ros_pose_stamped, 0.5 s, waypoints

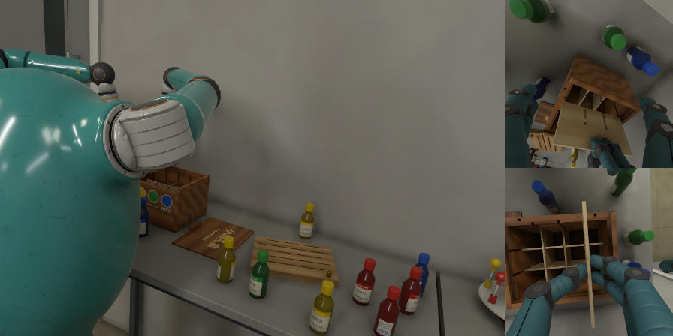R 473 118 217, -25 8 -97, 3 100 7, 0, tips 0 -8 145, 12 7 147, -12 7 146. L 411 201 209, 10 -25 -96, 91 42 -1, 126, tips 0 75 145, 12 -74 147, -12 -74 147. Base. Camera -456 -618 541, 88 37 -29, 42 -90 12
right_pose: {position: {x: 0.4734, y: 0.1179, z: 0.2166}, orientation: {x: -0.009, y: -0.991, z: -0.037, w: 0.124}}
right_gripper: {position: 0.0000}
right_thumb: {thumb_x: 0.0000, thumb_y: -0.0082, thumb_z: 0.1451}
right_index: {index_x: 0.0115, index_y: 0.0071, index_z: 0.1468}
right_middle: {middle_x: -0.0115, middle_y: 0.0074, middle_z: 0.1463}
left_pose: {position: {x: 0.4106, y: 0.2010, z: 0.2085}, orientation: {x: 0.535, y: 0.834, z: -0.079, w: 0.112}}
left_gripper: {position: 0.1261}
left_thumb: {thumb_x: 0.0000, thumb_y: 0.0751, thumb_z: 0.1454}
left_index: {index_x: 0.0115, index_y: -0.0740, index_z: 0.1466}
left_middle: {middle_x: -0.0115, middle_y: -0.0740, middle_z: 0.1466}
base: {forward: 0.0000, left: 0.0000, turn_left: 0.000}

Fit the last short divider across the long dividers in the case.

right_pose: {position: {x: 0.4712, y: 0.1181, z: 0.2066}, orientation: {x: -0.008, y: -0.995, z: -0.037, w: 0.093}}
right_thumb: {thumb_x: 0.0000, thumb_y: 0.0079, thumb_z: 0.1371}
right_index: {index_x: 0.0115, index_y: -0.0065, index_z: 0.1402}
right_middle: {middle_x: -0.0115, middle_y: -0.0055, middle_z: 0.1403}
left_pose: {position: {x: 0.4106, y: 0.2010, z: 0.2087}, orientation: {x: 0.535, y: 0.834, z: -0.079, w: 0.112}}
